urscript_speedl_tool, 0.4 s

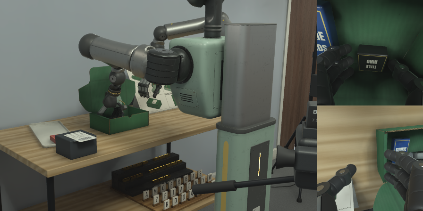R -39 399 1990, -14 98 -12, -71 -18 -68, 48, tips 0 -33 145, 23 32 147, 0 32 147, -23 32 147. L -238 510 1896, -23 94 24, -73 0 -68, 59, tips 0 40 144, 23 -39 146, 0 -36 147, -23 -36 146. Base. Camera 1302, 0 22 97, 100 -1 0

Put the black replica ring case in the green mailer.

speedl(in_tool([0.000, 0.000, 0.000, 0.00, 0.00, 0.00]), a=5) # right
rq_move(157) # right
set_thumb([0.000, 0.000, 0.000]) # right
set_index([0.000, 0.000, 0.000]) # right
set_middle([0.000, 0.000, 0.000]) # right
set_ring([0.000, 0.000, 0.000]) # right
speedl(in_tool([-0.021, 0.001, -0.091, 0.00, -0.02, 0.00]), a=5) # left
rq_move(135) # left
set_thumb([0.000, -0.003, 0.001]) # left
set_index([0.000, 0.005, 0.000]) # left
set_middle([0.000, 0.000, 0.000]) # left
set_ring([0.000, 0.000, 0.000]) # left
set_base([0.000, 0.000, 0.000])
